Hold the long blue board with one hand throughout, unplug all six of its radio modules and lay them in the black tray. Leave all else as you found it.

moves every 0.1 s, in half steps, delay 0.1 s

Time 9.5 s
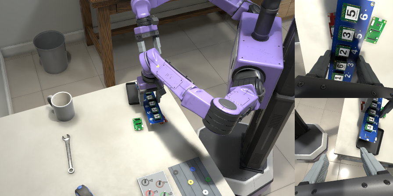C548 R506736523524576440423477440074e561695605 L507748472499600499404499472059e556686404

R496542487476520470500 L553508567501492497500
R498536488475520468500 L546510559502492499500
R500532487475518468500e493548511 L539510551502492499500
R501528489475518466500 L532512542500492500500
R501524489477516465500 L527512531500492500500
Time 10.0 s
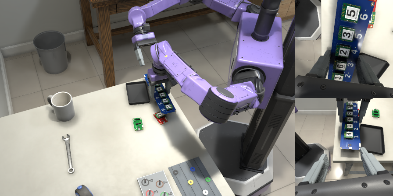C548 R506743520530560426413485454074e560704607 L515750483500600500406500467059e553682409

R502518493477514465500 L520514523500494500500
R502514493479512467500 L514512517
R503508495484510476500
hold
R500500500
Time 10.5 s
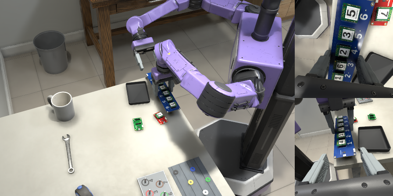C548 R506746519533542416407499463074e559713608 L519752487500600500407500464059e552679412

hold
hold
R503510491 L500506500
R507520481 L500514500
R510530472 L500522500
R511532469 L500524500
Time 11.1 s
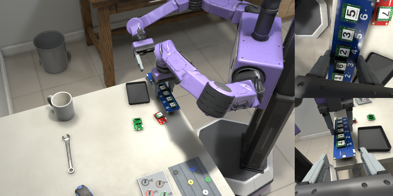C548 R507748517533540415407500464074e559715608 L519753487500600500407500464059e551680412

R510532472 L500522500
R510528478 L502518499500498500500
R506522486 L500514500
R505518490 L500510500
L500506500
